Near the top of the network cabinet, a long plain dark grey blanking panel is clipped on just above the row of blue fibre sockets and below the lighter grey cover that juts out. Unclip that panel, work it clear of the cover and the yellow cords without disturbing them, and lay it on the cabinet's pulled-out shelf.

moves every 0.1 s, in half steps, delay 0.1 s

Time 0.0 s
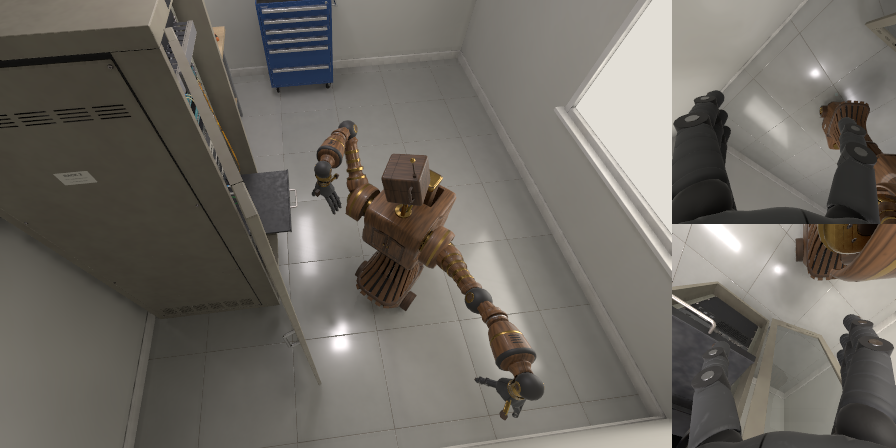C558 R482838490500600500579500438126t500425645i523574647m500574647r477574647e510797569 L639838277500600500422500562126t500576645i523426647m500426647r477426647e631815355

hold
R499500498 E501490
E505465
E509432
L500498500 E513404
R500500500 E514390
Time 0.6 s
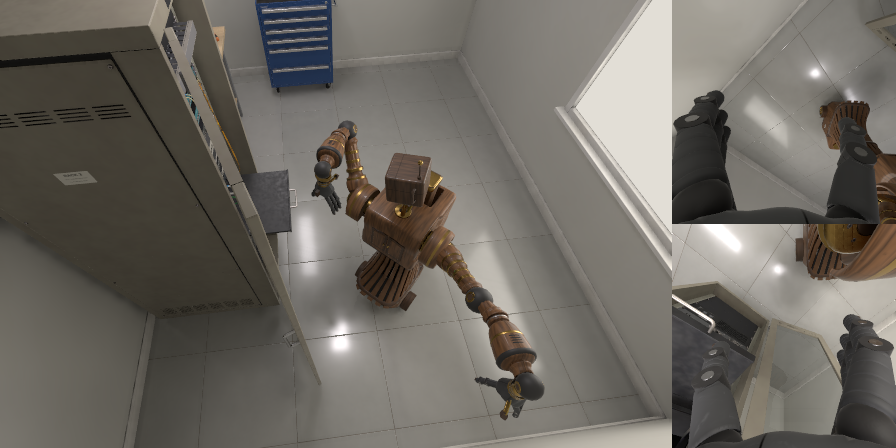C558 R481838490500600500579500438126t500425645i523574647m500574647r477574647e510796569 L640838277500600500422500562126t500576645i523426647m500426647r477426647e632814355

L500500500 E513396
E510421
hold
hold
hold
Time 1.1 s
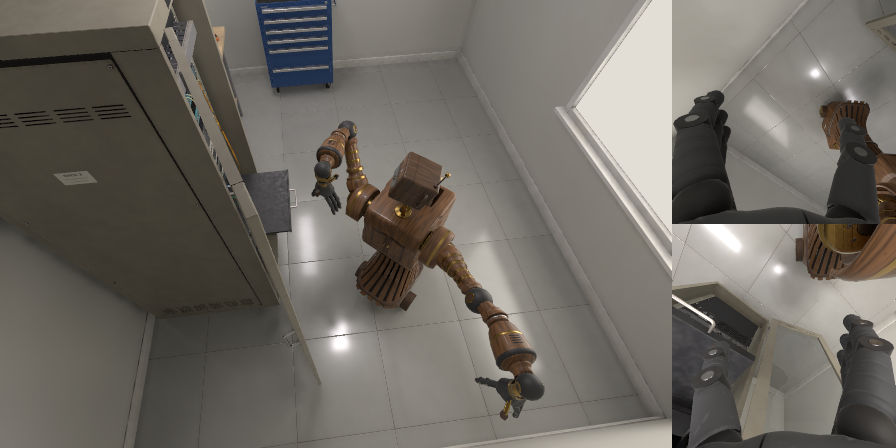C558 R481838490500600500579500438126t500425645i523574647m500574647r477574647e510796569 L640838277500600500422500562126t500576645i523426647m500426647r477426647e631814355

hold
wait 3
R500498500 L500498500
R500490500e500492500 L500492500e499494498
R500480500e498482501 L500482500e501480502
R501472502e498472501 L500470500e501470502
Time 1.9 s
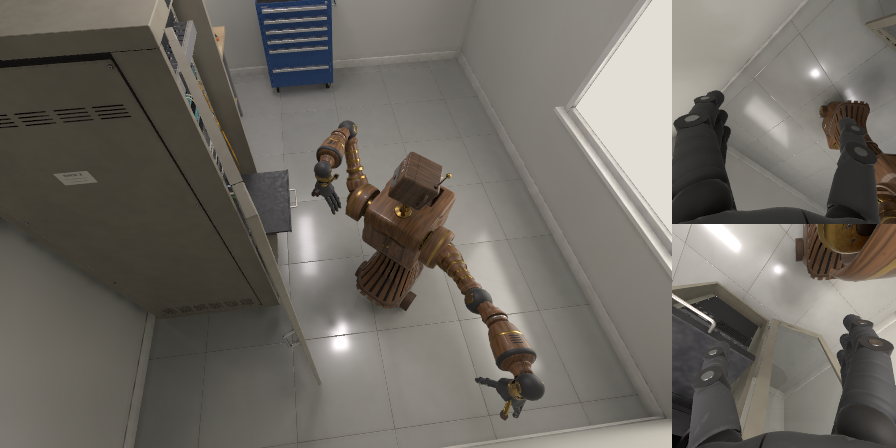C558 R481837490500600500579500438126t500425645i523574647m500574647r477574647e510796569 L639837276500600500422500562126t500576645i523426647m500426647r477426647e631814354

R501464502e500464500 L501460502e497468497
R500454500e506456498 L500452500e489476491
R500446500e511450495 L500446500e488472489
R500448500e507452496 L499450498e495462497
R501456502e500458500 L502456499e500456500
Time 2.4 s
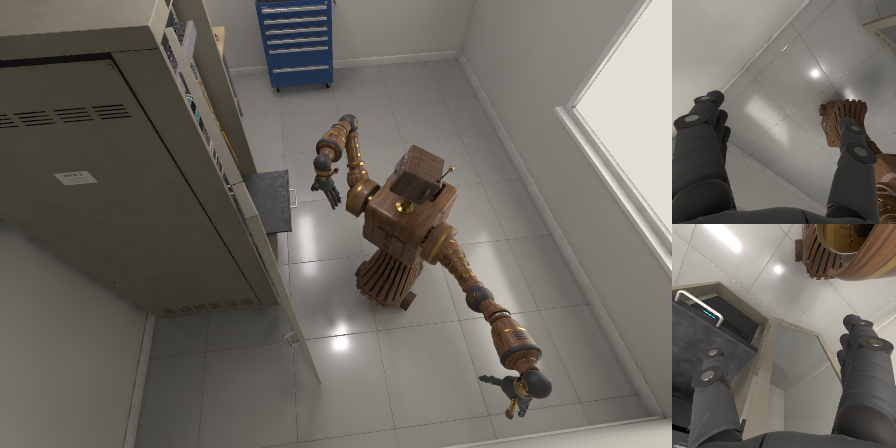C558 R481826490500600500579500438126t500425645i523574647m500574647r477574647e511785568 L639825277500600499422500562126t500576645i523426647m500426647r477426647e629806353

R501456502e500458500 L502454501e500456500
R501456502e500456500 L502454501e500456500
R500456500e500458500 L499456498e501456502
R500458500e499460502 L497458497e500456500
R500454500e500458500 L497454497e498456501
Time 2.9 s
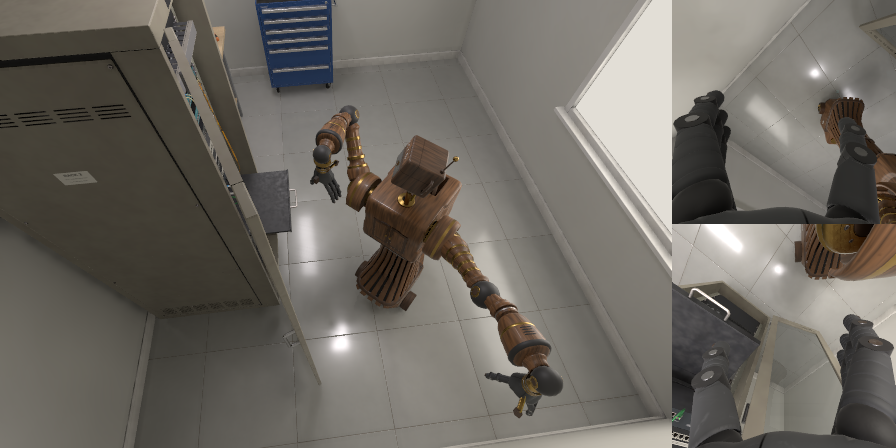C558 R482813490500600500579500438126t500425645i523574647m500574647r477574647e511772568 L640813277500600499422500562126t500576645i523426647m500426647r477426647e630794353

R501454502e500456500 L498452501e498456501
R501456502e498458501 L500454500e500456500
R500456500e500458500 L502456499e501456502
R499456498e501456498 L504456499e502456501
R500456500e501456498 L504454499e502456501
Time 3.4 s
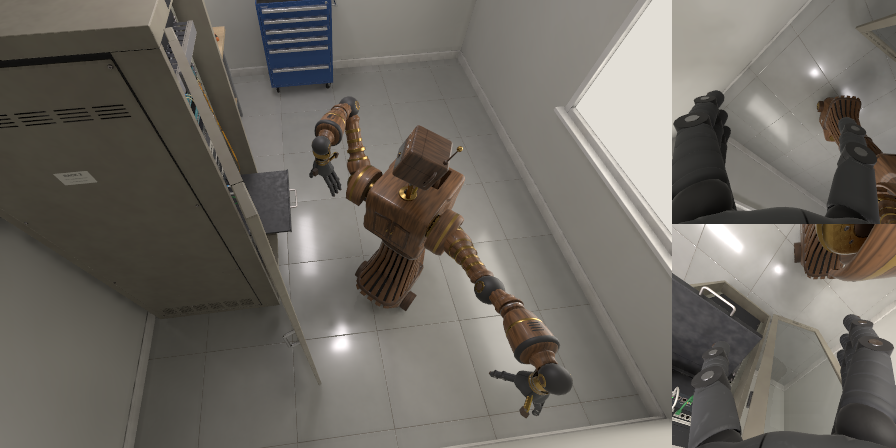C558 R481801490500600500579500438126t500425645i523574647m500574647r477574647e511760569 L639801277500600499422500562126t500576645i523426647m500426647r477426647e629781353

R501456502e500456500 L502454499e501456502
R501454502e502456499 L500454500e500456500
R500458500e498458501 L500456500e502454501
R500468500e490464503 L500466500e512442511
R500478500e491474505 L500478500e514450512
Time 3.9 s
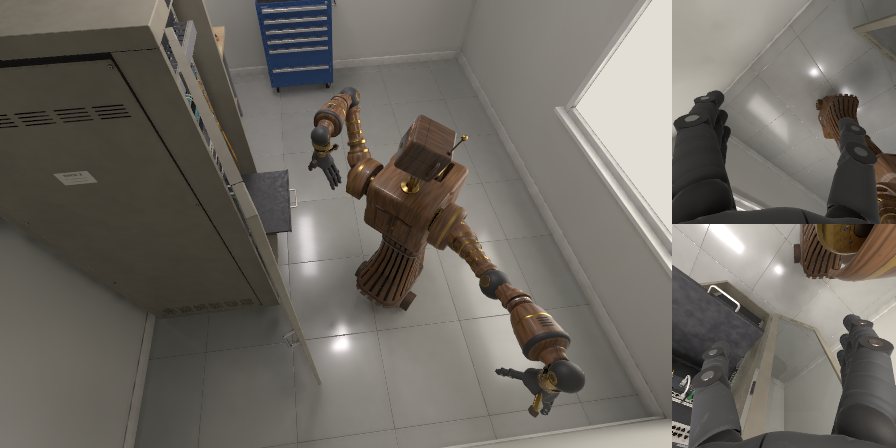C558 R481788490500600500579500438126t500425645i523574647m500574647r477574647e511747569 L640788277500600499422500562126t500576645i523426647m500426647r477426647e630768353

R501486502e496486501 L500486500e506478505
hold
hold
R502498499 L501498502
hold
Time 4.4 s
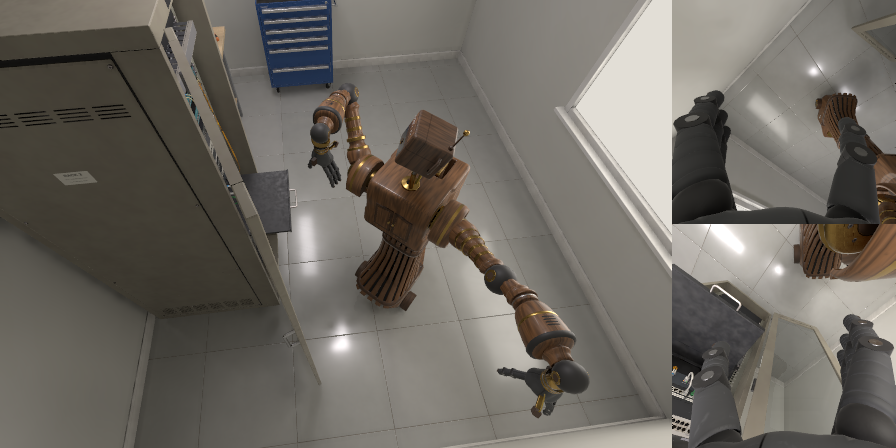C558 R481786490500600500579500438126t500425645i523574647m500574647r477574647e510744569 L639786276500600500422500562126t500576645i523426647m500426647r477426647e631762354

R500500500
R498498499 L502498499e500500500
R498490499e501490498 L500490500e500492500
R500478500e502478499 L500478500e500480500
R502468501e500468500 L501468502e500468500
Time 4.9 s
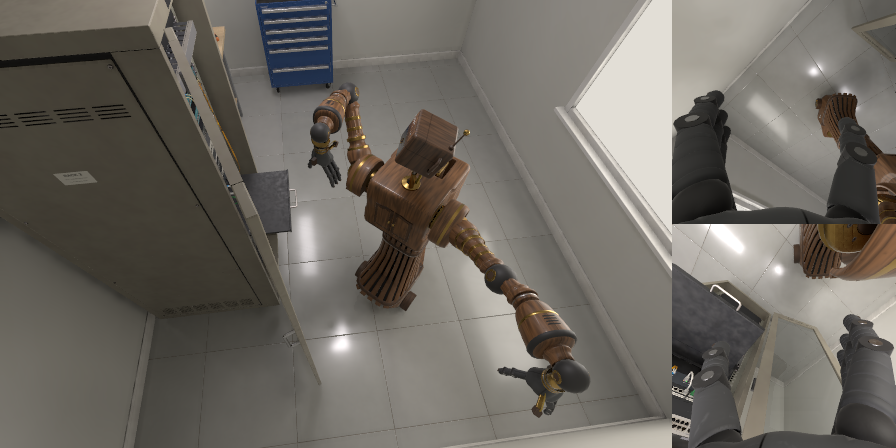C558 R481785490500600500579500438126t500425645i523574647m500574647r477574647e510743569 L640784276500600500422500562126t500576645i523426647m500426647r477426647e631761354

R503460503e502462499 L501460502e494468495
R501452504e506458498 L498450501e486476490
R499446502e508452498 L498446499e489470491
R498450501e505452496 L499450498e498460499
R500456500e499456498 L502456499e502456501
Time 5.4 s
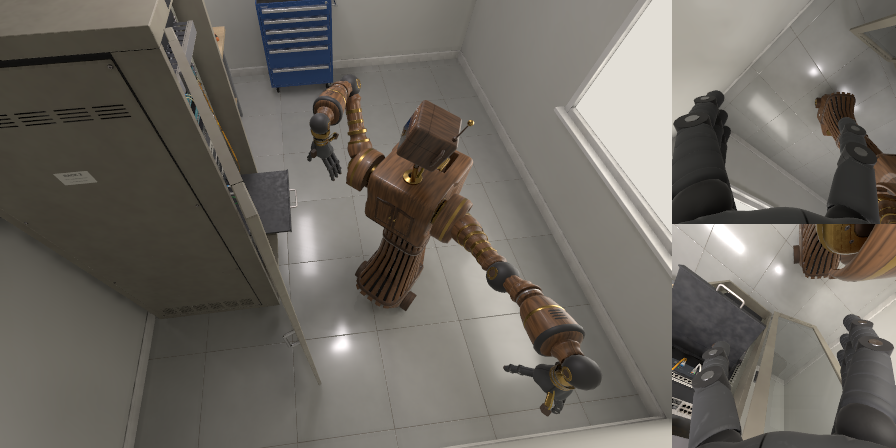C558 R481773490500600500579500438126t500425645i523574647m500574647r477574647e511732569 L639772277500600499422500562126t500576645i523426647m500426647r477426647e629753353

R502456499e502456499 L502454501e501456502
R501456502e502456499 L500454500e500456500
R501456502e500458500 L500456500e500456500
R500454500e502456499 L500454500e500456500
R500454500e502456499 L499454498e500456500
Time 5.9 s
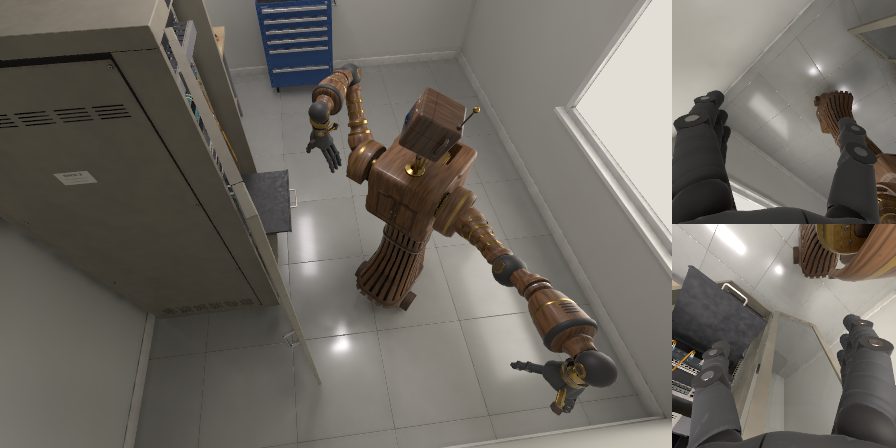C558 R482760490500600500579500438126t500425645i523574647m500574647r477574647e511719569 L640760277500600499422500562126t500576645i523426647m500426647r477426647e630740353

R500456500e500458500 L499456498e501456502
R500456500e500456500 L502454499e500456500
R500454500e502456499 L502452499e500456500
R501454502e502456499 L500454500e500456500
R501456502e498458501 L500456500e501454502
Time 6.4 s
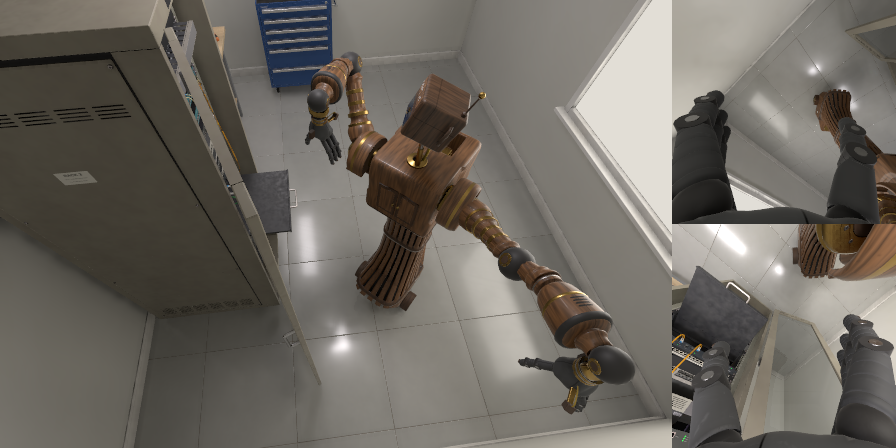C558 R481748490500600500579500438126t500425645i523574647m500574647r477574647e511706568 L640747277500600499422500562126t500576645i523426647m500426647r477426647e629728353

R500456500e500458500 L500454500e501456502
R500456500e500456500 L500454500e500456500
R500460500e496460501 L500460500e503454503
R500468500e489466505 L502468499e514442510
R501478502e491476505 L500478500e514454510
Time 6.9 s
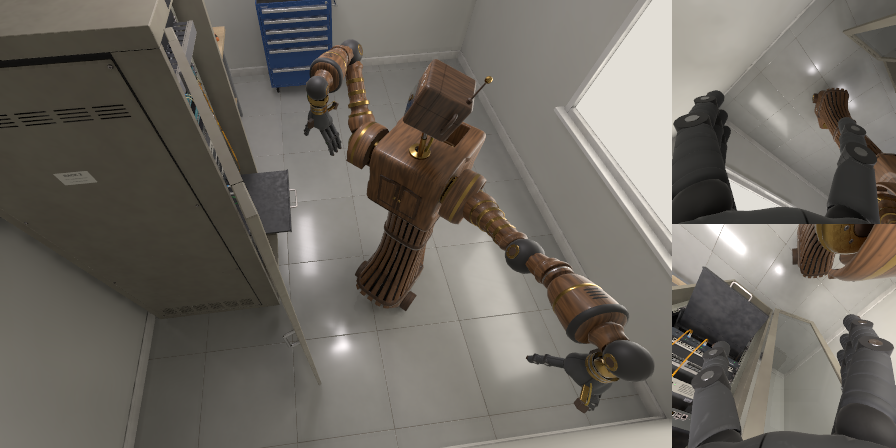C558 R481736490500600500579500438126t500425645i523574647m500574647r477574647e511694569 L639736276500600500422500562126t500576645i523426647m500426647r477426647e630715353

Re498490501 L501488502e506480505
R503496503 Le500498500
L502498501
R498498499 L498498499
hold
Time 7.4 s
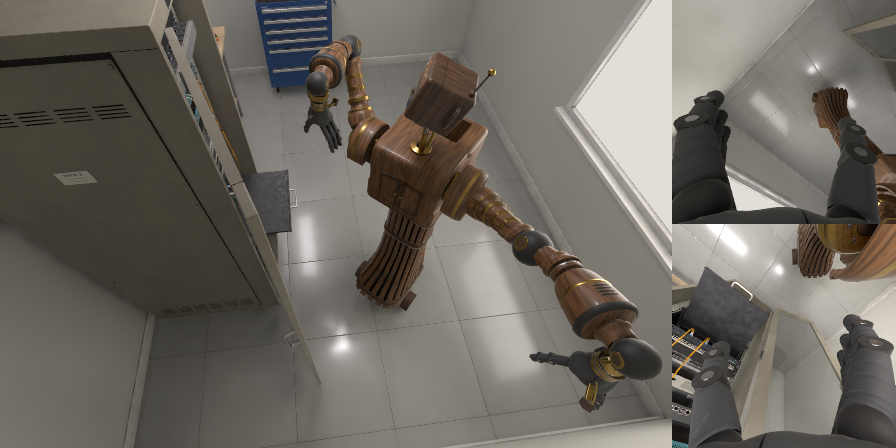C558 R482733490500600500579500438126t500425645i523574647m500574647r477574647e509691569 L640733277500600500422500562126t500576645i523426647m500426647r477426647e632709355

L498498499
Ri500503499r500503499
Ri500512495r500512495
Ri500518491r500518491 L505498503
Ri500518490r500518490
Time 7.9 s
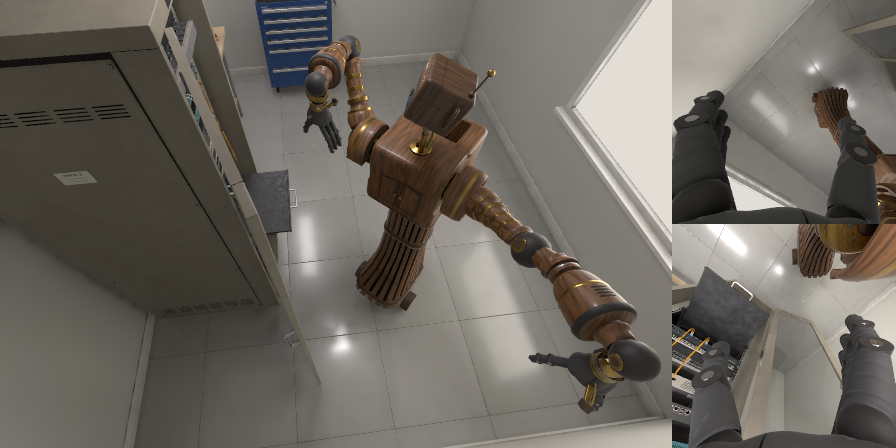C558 R481733490500600500579500438126t500425645i523578645m500574647r477578645e509692569 L639733276500600500422500562126t500576645i523426647m500426647r477426647e631710354

Ri500518487r500518487
hold
hold
hold
R497494482489490499500t500502500i500503497m500499500r500503497
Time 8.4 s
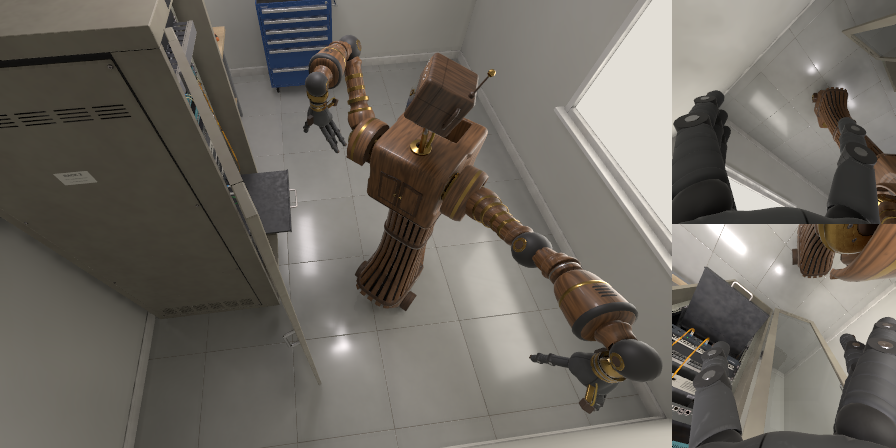C558 R481733490500600500579500438126t500424645i523599632m500574647r477599632e509691569 L640733276500600500422500562126t500576645i523426647m500426647r477426647e631710354

R494488466480478496500t500510500m500490500 L501500502
R492486461476474497500t500512500m500488500
R490484459476476497500t500511499m500489499
R490482459477476499500t500508499m500490499
R490480459475476501500t500507500m500489500 L500498500
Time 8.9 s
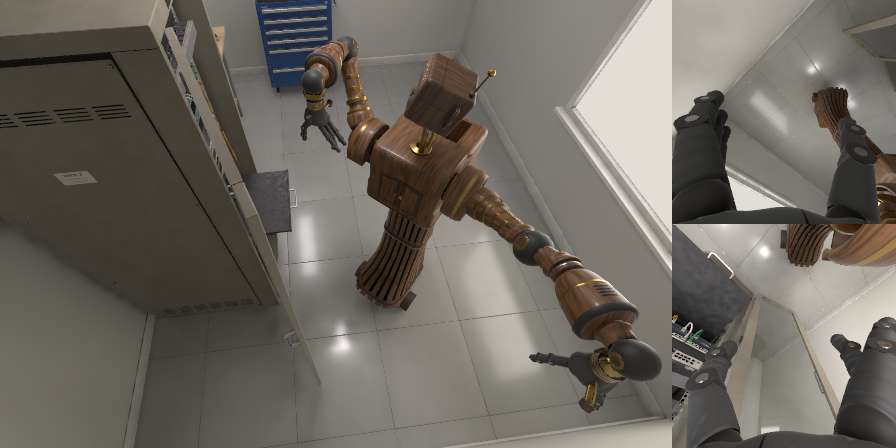C558 R480730481504599484588489454108t500436645i523599632m500561647r477599632e506692569 L640733277500600500422500562126t500576645i523426647m500426647r477426647e632709355

R492480461473478502500t500506500m500488500
R492478461474478504500t500507500m500488499
R492474459475478506500t500507499m500488494
R490474459475478506500t500508500m500487489
R490472459473478508500t500508500m500487486
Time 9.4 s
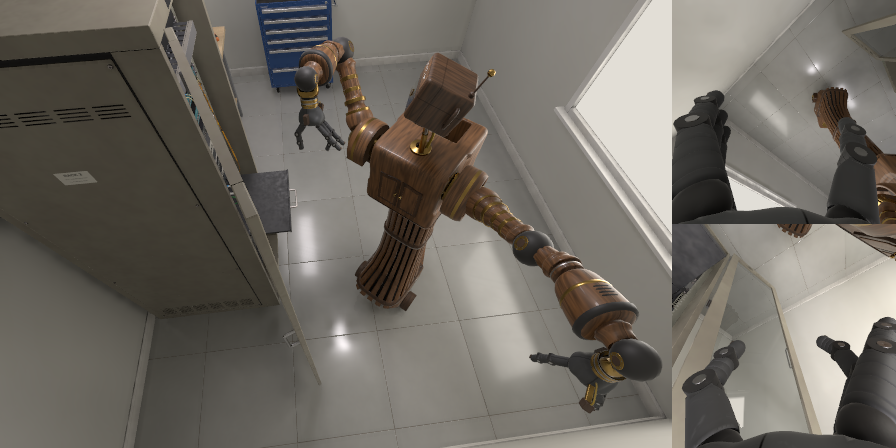C558 R477724469508592463596483478081t500445645i523599632m500543645r477599632e502693568 L640733276500600500422500562126t500576645i523426647m500426647r477426647e632709355

R490472461474480510500t500509498m500489490
R488472460474480510500t500510494m500490494
R487470456474480512500t500510491m500491498
R484470455475482514500t500510488m500494499
R484470455475482514500t500511489m500495500
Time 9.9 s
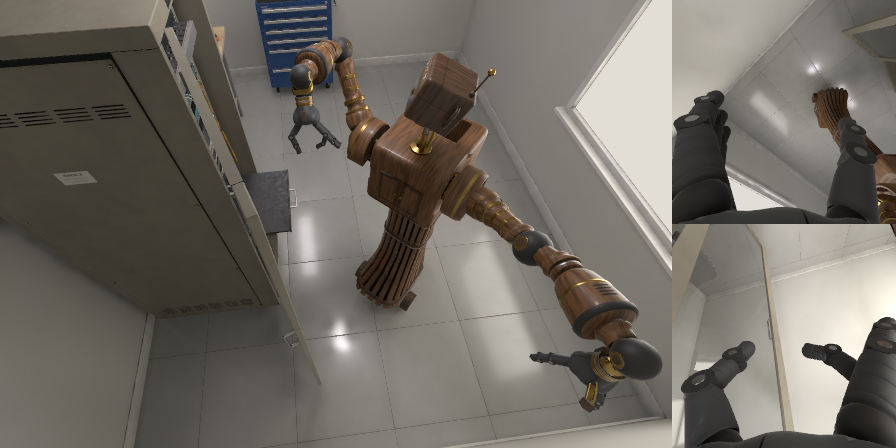C558 R474716457509582443599490502049t500459640i523599632m500525631r477599632e501691566 L640732277500600500422500562126t500576645i523426647m500426647r477426647e632709355

R485468458473484514500t500510492m500495500
R485470463474486516500t500508496
R485470465474486518500t500506499 L499498502
R483468463474486518500t500507500 L499498502
R480468462474488518500t500504500m500497499
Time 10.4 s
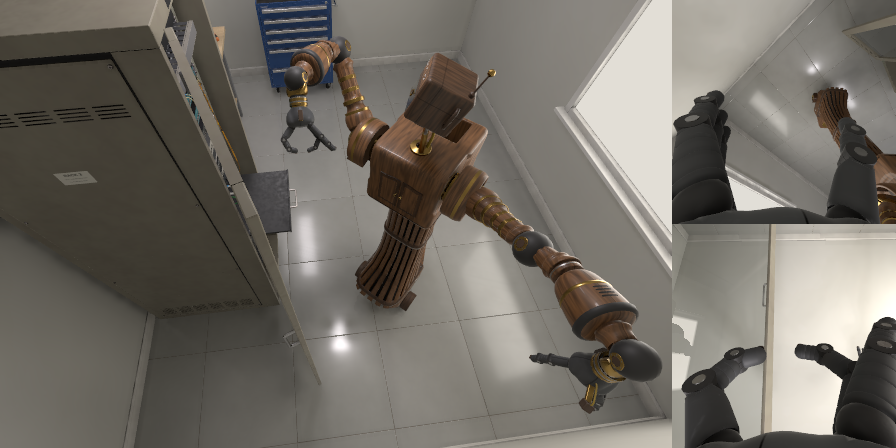C558 R469708445508567426598508518029t500473628i523599632m500519630r477599632e499689563 L640733276500600500422500562126t500576645i523426647m500426647r477426647e632709355

R480468460474490518500t500509497i500501499m500488494r500501499
R480468462473492521500t500502500i500504497m500499500r500504497
R478468463473492523500t500507497i500502498m500492496r500502498
R475468466473494523500t500501501i500504496m500507503r500504496
R474468468473498523500t500500501
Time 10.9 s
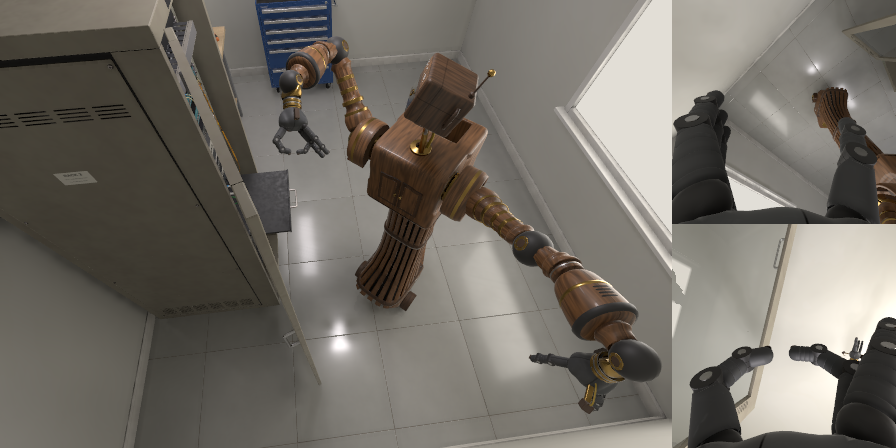C558 R463698434505549413592531523015t500480628i523600631m500513628r477600631e497688560 L639733276500600500422500562126t500576645i523426647m500426647r477426647e632709355

R472470471476500524500m500507503
R470470471477502526500
R467470474477504526500
R466472477478506525500
R463474480480510525500
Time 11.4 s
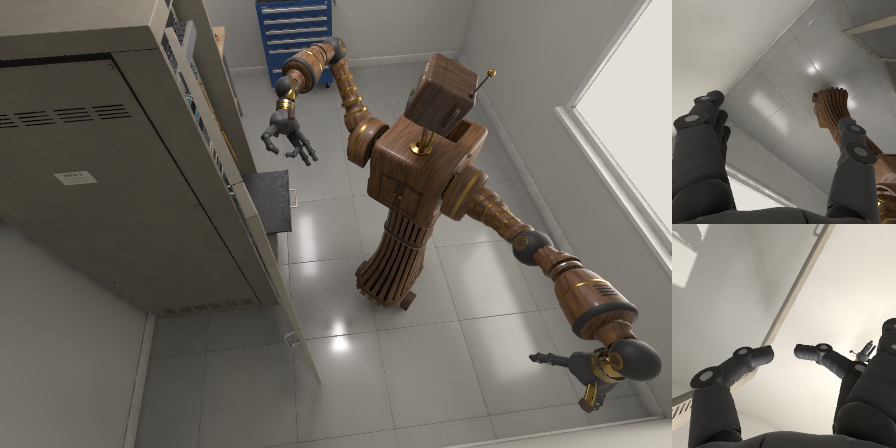C558 R455689425496528404582556513021t500480628i523603629m500518630r477603629e494686557 L640733276500600500422500562126t500576645i523426647m500426647r477426647e632709355

R460476485480514525500
R459478489483516526500
R458480494487518525500
R458484498489520524500
R457486503491522526500
